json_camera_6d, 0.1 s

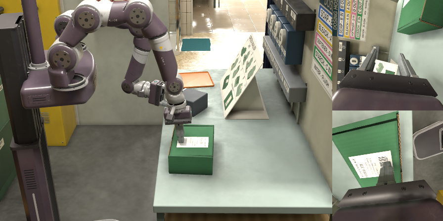R 55 105 1642, 13 89 43, -99 7 15, 0. L 48 -47 1831, 90 29 -33, -12 88 45, 60. Base. Camera 909, -3 -90 -44
{"right": {"position": [0.055, 0.105, 1.642], "rotation": [-0.105, 0.442, -0.891, -0.986, 0.068, 0.150], "gripper": 0.000}, "left": {"position": [0.048, -0.047, 1.831], "rotation": [-0.419, 0.372, -0.829, -0.115, 0.883, 0.455], "gripper": 0.060}, "base": [0.000, 0.000, 0.000]}

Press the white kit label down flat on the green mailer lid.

{"right": {"position": [0.053, 0.080, 1.628], "rotation": [-0.105, 0.442, -0.891, -0.987, 0.066, 0.149], "gripper": 0.040}, "left": {"position": [0.049, -0.047, 1.831], "rotation": [-0.419, 0.372, -0.829, -0.116, 0.883, 0.455], "gripper": 0.060}, "base": [0.000, 0.000, 0.000]}
